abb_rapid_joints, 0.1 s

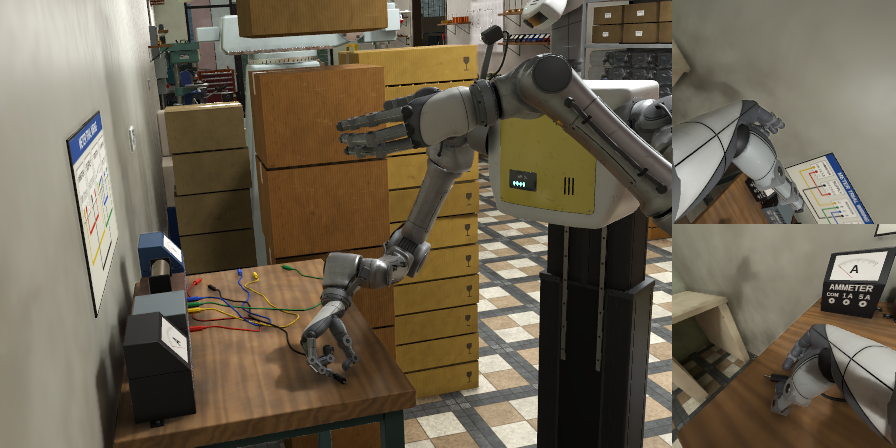R joints -1 28 -21 119 23 -53 58, 552 -190 17, 13 63 -77, 98 -21 0, 11, tips 16 31 122, 18 70 124, 7 47 80, -11 44 71. L joints 59 44 -17 108 -119 59 -66, 646 21 540, 19 -98 -8, -95 -20 24, 104, tips 9 10 133, 25 -112 135, 7 -113 135, -11 -113 131. Torso joints 797. Base. Camera 1360 723 656, -65 -72 -27, -73 68 -6
T_ROB_R: MoveAbsJ [-0.6,27.9,-21.2,118.7,23.5,-53.4,58.2], vmax, fine, tool0;
T_ROB_R: g_MoveTo 11.2;
T_ROB_R: Set_thumb [16.5,31.0,121.8];
T_ROB_R: Set_index [18.0,70.1,124.0];
T_ROB_R: Set_middle [7.0,46.7,80.2];
T_ROB_R: Set_ring [-10.7,43.6,71.1];
T_ROB_L: MoveAbsJ [58.9,44.2,-17.4,108.1,-119.4,58.6,-65.7], vmax, fine, tool0;
T_ROB_L: g_MoveTo 103.7;
T_ROB_L: Set_thumb [8.8,9.9,133.1];
T_ROB_L: Set_index [24.9,-112.5,134.8];
T_ROB_L: Set_middle [6.5,-112.5,135.3];
T_ROB_L: Set_ring [-11.4,-113.2,131.3];
Set_torso [796.5];
Set_base [0.0,0.0,0.0];

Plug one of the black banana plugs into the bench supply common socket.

T_ROB_R: MoveAbsJ [-0.6,26.8,-21.7,116.8,22.4,-52.0,57.6], vmax, fine, tool0;
T_ROB_R: g_MoveTo 11.1;
T_ROB_R: Set_thumb [16.4,30.6,121.9];
T_ROB_R: Set_index [18.0,69.8,123.9];
T_ROB_R: Set_middle [6.9,46.9,79.7];
T_ROB_R: Set_ring [-10.7,43.1,70.6];
T_ROB_L: MoveAbsJ [58.9,44.2,-17.4,108.2,-119.5,58.6,-65.6], vmax, fine, tool0;
Set_base [0.0,-0.1,0.0];
